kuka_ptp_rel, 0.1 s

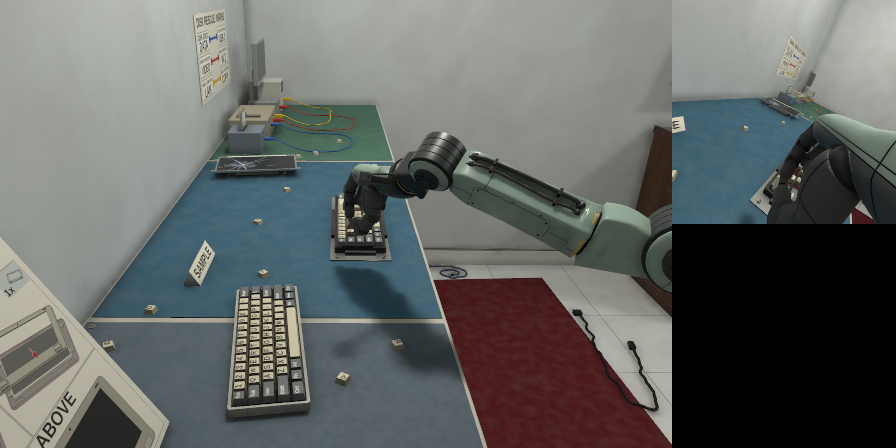R joints 43 18 90 -32 -62 56, 531 -500 99, 26 -30 -92, -4 -95 30, 3, tips 23 39 129, 25 67 131, 8 54 76, -14 51 67. Torso joints 705. Base. Camera 814 379 505, -25 -88 -41, -96 27 0

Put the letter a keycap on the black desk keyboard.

PTP_REL {A1 1.25, A2 3.86, A3 -4.48, A4 0.76, A5 -4.32, A6 -0.40}
GRIP(0.0)
